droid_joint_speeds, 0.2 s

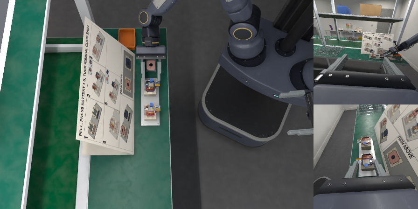R joints 76 14 20 113 55 50 50, 397 -428 55, 72 39 -57, 48 -88 0, 48. L joints -8 -3 -6 139 101 50 35, 379 44 237, 52 -85 -7, -85 -52 -2, 110. Torso joints 344. Base. Camera 827 -191 1134, -30 -15 -94, -46 89 1

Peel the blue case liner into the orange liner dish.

[0.00, 0.00, 0.00, 0.00, 0.00, 0.00, 0.00, 0.93, 0.00, 0.00, 0.00, 0.00, 0.00, 0.00, 0.00, 0.00, 0.000, 0.000, 0.000, 0.00]
